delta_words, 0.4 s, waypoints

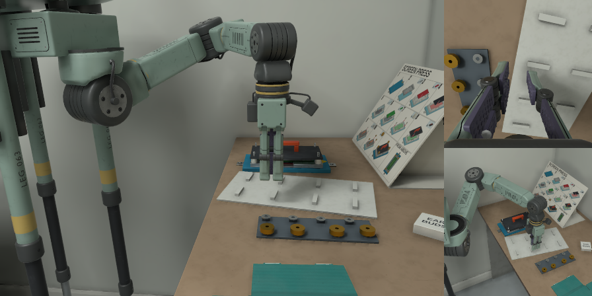R 91 256 684, -1 100 1, 15 -1 99, 24. Base. Camera 339, -1 29 96, 100 4 0

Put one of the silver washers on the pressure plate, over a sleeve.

R left 19 down 33 near 69 tipaway 0 B500500500
